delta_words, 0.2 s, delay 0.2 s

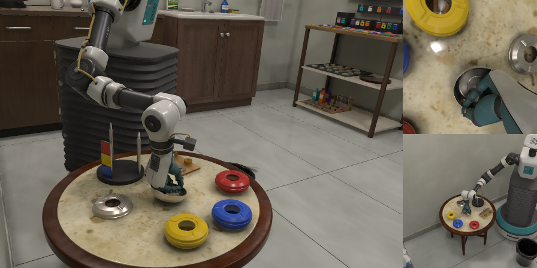R -33 505 835, 46 72 52, -51 69 -51, 0, tips 15 35 124, 17 48 123, 7 44 68, -10 40 61, -21 40 55. Base. Camera 1030, 2 38 93, 100 -6 0

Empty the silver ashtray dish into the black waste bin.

R left 1 up 1 tipaway 0 open 1t501507498i500501500m500500499r500501499l500501499 B500500500
